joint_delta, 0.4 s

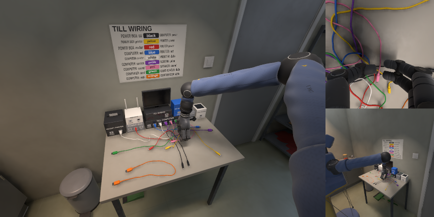R joints 108 49 -124 105 -65 8 -33, 740 -350 844, -1 5 -100, -100 6 1, 15, tips 0 -19 159, 15 18 161, -15 18 160. Torso joints 663. Base. Head -17 32. Camera 142 -33 1500, 81 -24 -54, -29 -96 0

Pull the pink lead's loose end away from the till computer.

R484487478490508472490499t500500500i500499500m500499500 B500500500
